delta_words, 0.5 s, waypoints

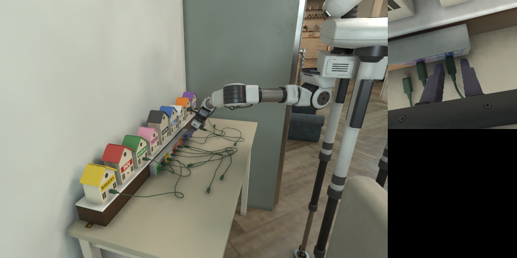R -40 603 1308, -47 87 16, 32 0 95, 26. Base. Camera 642, -1 40 92, 100 3 0

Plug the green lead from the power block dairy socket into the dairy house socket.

R right 12 up 20 near 13 cw 1 open 2 B500500500
